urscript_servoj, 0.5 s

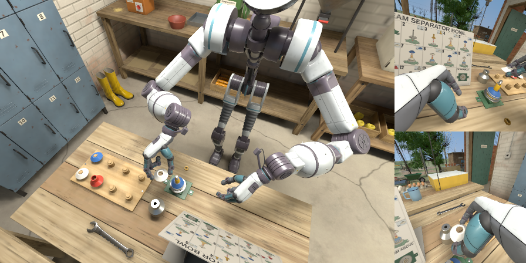R joints 58 37 -35 121 12 -93 100, 750 -175 158, 44 35 -83, 67 -75 3, 35, tips 21 19 153, 21 94 155, 9 54 83. L joints 54 49 -41 117 52 -47 64, 679 81 93, -1 -70 -71, -100 1 0, 19, tips 21 -30 153, 22 -85 155, 9 -54 93. Torso joints 474. Base. Camera 1013 90 899, -56 -23 -79, -40 92 2
servoj([1.0040, 0.6406, -0.6152, 2.1172, 0.2020, -1.6169, 1.7482]) # right
rq_move(181) # right
set_thumb([0.021, 0.019, 0.153]) # right
set_index([0.021, 0.094, 0.155]) # right
set_middle([0.009, 0.054, 0.083]) # right
servoj([0.9394, 0.8542, -0.7237, 2.0386, 0.9104, -0.8192, 1.1255]) # left
rq_move(214) # left
set_thumb([0.021, -0.030, 0.153]) # left
set_index([0.022, -0.085, 0.155]) # left
set_middle([0.009, -0.054, 0.093]) # left
set_torso([0.474])
set_base([0.000, 0.000, 0.0000])

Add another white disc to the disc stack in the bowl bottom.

servoj([0.9760, 0.5964, -0.6793, 2.1636, 0.1609, -1.6165, 1.7568]) # right
rq_move(212) # right
set_thumb([0.021, 0.024, 0.153]) # right
set_index([0.022, 0.090, 0.154]) # right
set_middle([0.009, 0.054, 0.084]) # right
servoj([0.9395, 0.8537, -0.7237, 2.0389, 0.9093, -0.8198, 1.1263]) # left
set_base([0.000, 0.000, 0.0002])
